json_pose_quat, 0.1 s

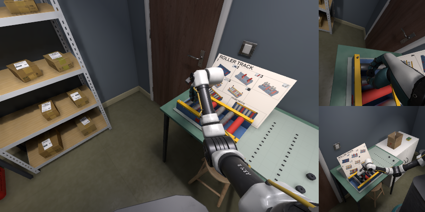R 602 -335 127, -11 4 -99, 99 -5 -11, 20, tips 15 29 124, 24 64 125, 6 65 125, -10 42 57, -22 42 52. Base. Camera 73 -21 653, 69 -14 -71, -20 -98 0
{"arm": {"position": [0.602, -0.335, 0.127], "rotation": [0.054, -0.726, -0.685, 0.026], "gripper": 0.020, "thumb": [0.015, 0.029, 0.124], "index": [0.024, 0.064, 0.125], "middle": [0.006, 0.065, 0.125], "ring": [-0.010, 0.042, 0.057], "little": [-0.022, 0.042, 0.052]}, "base": [0.000, 0.000, 0.000]}

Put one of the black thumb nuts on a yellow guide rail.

{"arm": {"position": [0.626, -0.303, 0.129], "rotation": [0.029, -0.669, -0.743, 0.010], "gripper": 0.006, "thumb": [0.016, 0.042, 0.120], "index": [0.022, 0.056, 0.123], "middle": [0.006, 0.057, 0.122], "ring": [-0.011, 0.042, 0.056], "little": [-0.021, 0.041, 0.052]}}
